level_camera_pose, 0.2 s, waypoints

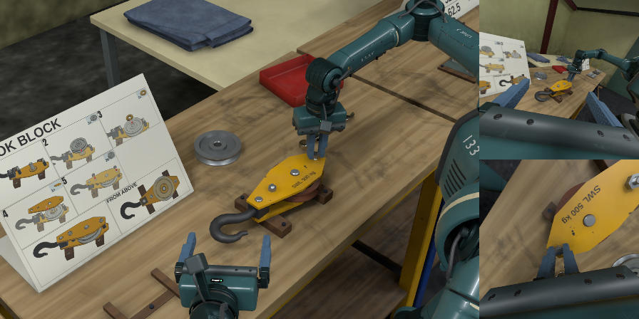R 176 906 1143, 0 100 0, -97 -1 -24, 16. L -19 735 693, 13 7 99, 99 -7 -12, 110. Base. Camera 996, 0 63 78, 100 0 0
R544727536500600500403499476016 L495684423513507599599493488110 B500500500

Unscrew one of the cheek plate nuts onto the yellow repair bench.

R544726536499600500425500433000
